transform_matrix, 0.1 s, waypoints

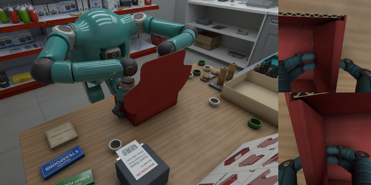R 512 -149 802, 2 -14 -99, -2 99 -14, 5, tips 0 -13 127, 12 10 128, -12 10 128. L 504 80 821, 1 0 -100, -2 100 0, 36, tips 0 26 129, 12 -28 131, -12 -27 131. Base. Camera 1023 -424 1335, -67 46 -58, 58 82 -2
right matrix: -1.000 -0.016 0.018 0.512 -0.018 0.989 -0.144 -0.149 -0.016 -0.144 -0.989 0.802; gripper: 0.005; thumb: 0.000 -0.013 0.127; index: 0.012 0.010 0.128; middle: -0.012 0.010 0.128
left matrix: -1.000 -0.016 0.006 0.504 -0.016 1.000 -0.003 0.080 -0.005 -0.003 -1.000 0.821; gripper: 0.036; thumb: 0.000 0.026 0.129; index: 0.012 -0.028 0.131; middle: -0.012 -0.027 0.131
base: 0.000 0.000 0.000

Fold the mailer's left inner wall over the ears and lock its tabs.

right matrix: -1.000 -0.009 0.010 0.512 -0.010 0.989 -0.148 -0.150 -0.009 -0.148 -0.989 0.789; gripper: 0.000; thumb: 0.000 -0.003 0.124; index: 0.012 0.005 0.127; middle: -0.012 0.004 0.126
left matrix: -1.000 -0.015 0.000 0.505 -0.015 1.000 -0.017 0.087 0.001 -0.017 -1.000 0.819; gripper: 0.030; thumb: 0.000 0.022 0.128; index: 0.012 -0.026 0.130; middle: -0.012 -0.025 0.129
